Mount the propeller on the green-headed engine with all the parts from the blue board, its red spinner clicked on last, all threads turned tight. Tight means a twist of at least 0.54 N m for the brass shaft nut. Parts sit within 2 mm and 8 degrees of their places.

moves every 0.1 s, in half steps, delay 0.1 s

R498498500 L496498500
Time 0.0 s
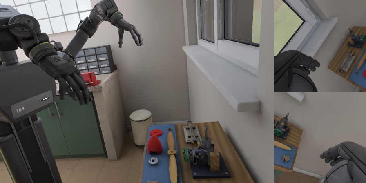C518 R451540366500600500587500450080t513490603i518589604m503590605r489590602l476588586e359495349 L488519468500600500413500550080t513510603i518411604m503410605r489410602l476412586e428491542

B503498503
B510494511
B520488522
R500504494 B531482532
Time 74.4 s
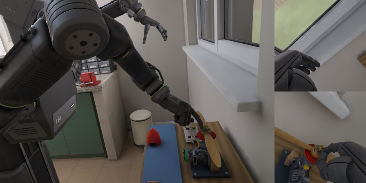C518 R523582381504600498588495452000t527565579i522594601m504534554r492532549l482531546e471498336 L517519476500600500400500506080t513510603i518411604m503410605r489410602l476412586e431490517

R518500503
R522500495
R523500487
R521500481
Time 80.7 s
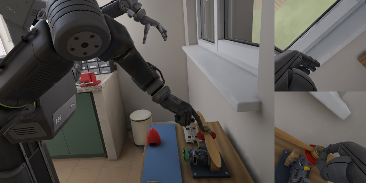C518 R524583382504600497588495452000t527565579i523590603m504534554r492532549l482531546e472499336 L517519476500600500400500506080t513510603i518411604m503410605r489410602l476412586e431490517

R525498491i502501499
R525500483
R519502477i503508498
R511504473
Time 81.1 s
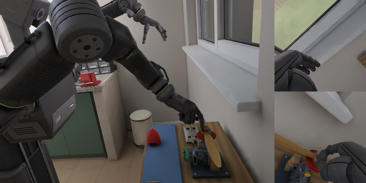C518 R527582382504600497588495453000t527565579i524579605m504534554r492532549l482531546e473500337 L517519477500600500400500506080t513510603i518411604m503410605r489410602l476412586e431490517

R500504472i501513496e495496488
R487502477i498511496
R475498487i496509496
R470496498
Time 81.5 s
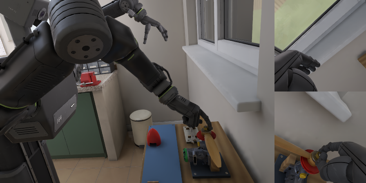C518 R528583378504600498588495453000t527565579i527594601m504534554r492532549l482531546e472500335 L518519476500600500400500506080t513510603i518411604m503410605r489410602l476412586e431490516

R472498508i498499501
R477500515i499495502
R485500519i500496502
R491500520i501496502
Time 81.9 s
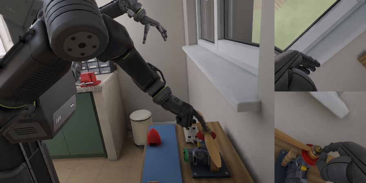C518 R524583379504600497588495452000t527565579i523596600m504534554r492532549l482531546e471499335 L517519476500600500400500506080t513510603i518411604m503410605r489410602l476412586e431490517

R499500518i502497502
R509500517i502496502
R520500509i503497501
R524500499i503499500
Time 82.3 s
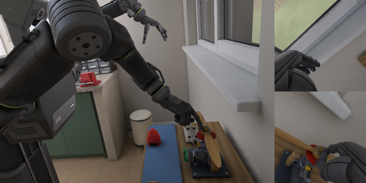C518 R524583382504600497588495452000t527565579i522591603m504534554r492532549l482531546e472499337 L517519476500600500400500506080t513510603i518411604m503410605r489410602l476412586e431490517

R525500489i503500500
R523500481i504502499
R517502475e499502490
R511504473i501508498
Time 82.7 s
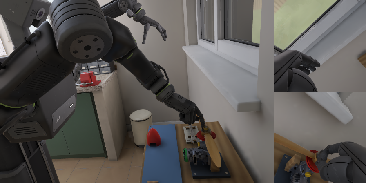C518 R528582382505600497588495453000t527565579i526582605m504534554r492532549l482531546e473500337 L517519477500600500400500506080t513510603i518411604m503410605r489410602l476412586e431490517

R497504474i499509498
R485502477i498509498
R475500487i496506498
R470498496i496505498
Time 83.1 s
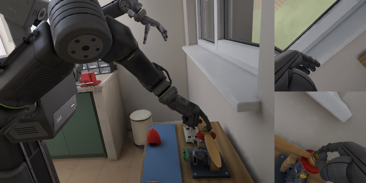C518 R528583378504600498588495453000t527565579i528594601m504534554r492532549l482531546e472500335 L518519476500600500400500506080t513510603i518411604m503410605r489410602l476412586e431490517

R472498508
R475498515i498502499
R485500519i499499500
R491500520
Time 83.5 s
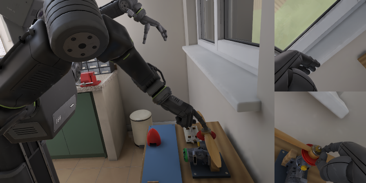C518 R524583379504600498588495452000t527565579i523599599m504534554r492532549l482531546e471499334 L517519476500600500400500506080t513510603i518411604m503410605r489410602l476412586e431490517

R501500518i501497501
R509500517i503495502
R517500511i506495502
R524500503i507490504e504504508
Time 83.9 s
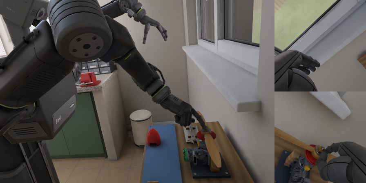C518 R524583381504600497587495451000t527565579i518601598m504534554r492532549l482531546e472499337 L517519476500600500400500506080t513510603i518411604m503410605r489410602l476412586e431490517

R526500495i510493503e502504500
R525502489i510490504
R519506485i511493503
R513508483i511493502
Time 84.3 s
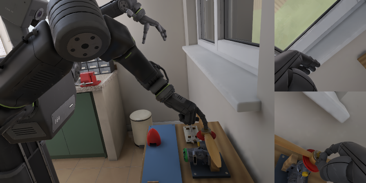C518 R527582380505600497587494451000t527565579i517590602m504534554r492532549l482531546e472499337 L517519476500600500400500506080t513510603i518411604m503410605r489410602l476412586e431490517

R501508486502496502500i509495502
R487502487i503493502
R472496492i503496501
R468498496i501496502
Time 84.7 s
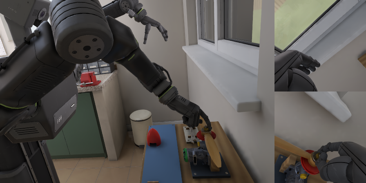C518 R528583378505600498588495452000t527565579i530592601m504534554r492532549l482531546e472500335 L518520476500600500400500506080t513510603i518411604m503410605r489410602l476412586e431490517

R470498506i498494503
R471500514i495492504
R477500519i494489505
R485502521i496487506
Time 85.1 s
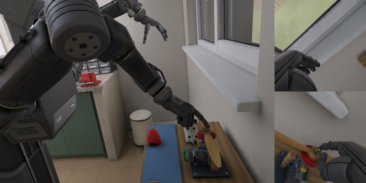C518 R524583379505600498588494452000t527565579i530602597m504534554r492532549l482531546e471499334 L518519476500600500400500506080t513510603i518411604m503410605r489410602l476412586e431490517

R497502522i497484507
R507504518i498483507
R519504513i501485505
R524504505i502484505
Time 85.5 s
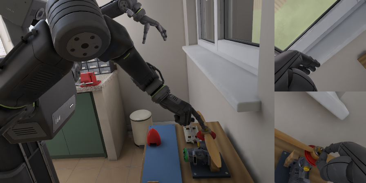C518 R524582381506600497587494451000t527565579i519597600m504534554r492532549l482531546e472499337 L517519476500600500400500506080t513510603i518411604m503410605r489410602l476412586e431490517

R526506495i505485504e504508502
R527508489i507487503
R521512485i508490502
R513514483i509492502
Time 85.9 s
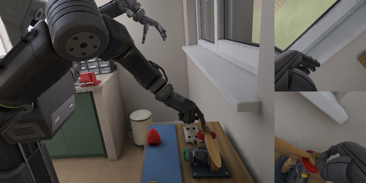C518 R527581380507600497587492451000t527565579i516583604m504534554r492532549l482531546e472499337 L516519476500600500400500506080t513510603i518411604m503410605r489410602l476412586e431490516

R503516482i509496501
R493518486i508498501
R484518491i508501500
R478518499i507502500
